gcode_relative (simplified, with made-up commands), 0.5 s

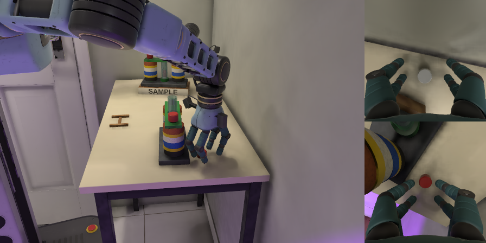R 477 -304 25, 0 2 -100, 93 36 0, 38, tips 19 -28 132, 19 27 131, -19 27 131, -19 -27 131. L 694 149 46, 42 -2 -91, -3 -100 0, 80, tips 19 48 131, 19 -49 131, -19 -48 131, -19 49 131. Base. Camera 201 -882 424, 30 85 -44, 94 -34 0

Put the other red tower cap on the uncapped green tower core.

T1 G91 G1 X0.0 Y-0.1 Z-3.8 A0.0 B0.2 C0.0 S31.4
T1 M100 (thumb) 0.0 7.0 -1.0
T1 M100 (index) 0.0 -5.1 0.2
T1 M100 (middle) 0.0 -6.1 -0.1
T1 M100 (ring) 0.0 6.1 -0.1
T2 G91 G1 X0.0 Y0.0 Z0.0 A0.0 B0.0 C0.0 S80.0
